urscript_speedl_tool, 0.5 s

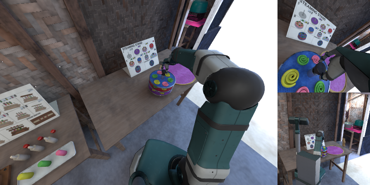R 208 487 589, 0 100 0, 2 0 100, 15, tips 2 25 125, 29 65 126, 6 45 70. Base. Head 24 53. Camera 709, 0 80 60, 100 0 0

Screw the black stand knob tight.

speedl(in_tool([0.001, -0.001, 0.000, 0.00, 0.00, 0.00]), a=5)
rq_move(239)
set_thumb([0.017, -0.001, -0.002])
set_index([-0.015, 0.003, 0.002])
set_middle([0.000, 0.000, 0.000])
set_base([0.000, 0.000, 0.000])
set_head([0.00, 0.00])
